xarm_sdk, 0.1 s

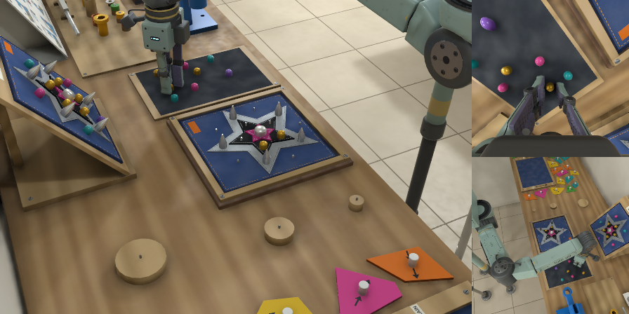R 666 -333 21, 0 0 -100, 69 72 0, 21. Base. Camera 979 637 681, -32 -69 -65, -90 44 -2
arm.set_servo_cartesian([666.0, -333.0, 20.8, 179.9, 0.3, 136.4])
arm.set_gripper_position(149)
base.move(0.0, 0.0, 0.0)

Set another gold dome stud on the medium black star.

arm.set_servo_cartesian([666.2, -332.6, 21.0, 179.9, 0.3, 136.4])
arm.set_gripper_position(57)
base.move(-0.1, -0.1, 0.0)
